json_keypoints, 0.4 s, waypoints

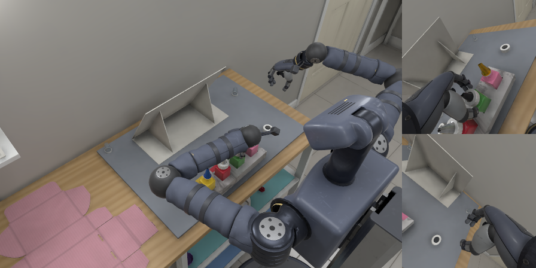R 490 -351 1113, 0 0 -100, 100 10 0, 40, tips 14 19 124, 24 74 125, 6 74 125, -10 40 66, -21 39 59. L 426 -64 989, -1 -1 -100, -89 45 1, 46, tips 15 -16 124, 24 -77 125, 7 -78 125, -10 -40 65, -21 -38 59. Base. Camera -85 600 1985, 50 -45 -74, -67 -74 1
{"right": {"points": [489.2, -350.7, 1232.6, 459.8, -353.5, 1112.5, 519.2, -347.6, 1112.7], "thumb": [14.5, 19.4, 124.5], "index": [23.7, 74.0, 125.4], "middle": [6.1, 74.2, 125.0], "ring": [-10.0, 40.1, 66.3], "little": [-21.1, 38.9, 59.5]}, "left": {"points": [427.5, -63.3, 1109.0, 396.6, -49.3, 989.2, 456.1, -79.0, 988.8], "thumb": [14.9, -15.9, 124.2], "index": [24.2, -77.1, 125.5], "middle": [6.8, -77.8, 125.4], "ring": [-10.0, -39.8, 65.1], "little": [-21.3, -38.4, 58.9]}, "base": [0.0, 0.0, 0.000]}

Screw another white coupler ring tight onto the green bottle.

{"right": {"points": [489.5, -351.0, 1232.3, 460.3, -353.7, 1112.2, 519.3, -347.8, 1112.4], "thumb": [14.6, 19.4, 124.5], "index": [23.7, 74.1, 125.4], "middle": [6.1, 74.3, 124.9], "little": [-20.7, 38.9, 59.6]}, "left": {"points": [427.4, -64.6, 1107.6, 396.6, -80.4, 988.0, 456.1, -50.3, 987.3], "thumb": [15.0, -15.8, 124.2], "index": [24.2, -77.2, 125.4], "middle": [6.8, -78.5, 125.4], "ring": [-10.1, -40.2, 65.5], "little": [-21.3, -39.3, 59.7]}}
